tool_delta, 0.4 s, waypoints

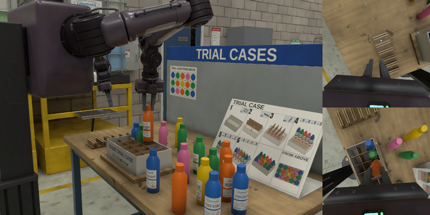R -54 229 1177, -7 98 20, 94 0 34, 25. L -269 273 1505, 20 98 3, 14 0 -99, 18. Base. Camera 1290, 0 19 98, 100 -1 0

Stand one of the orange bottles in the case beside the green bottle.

R495500521500500501494 L499500500 B500500500
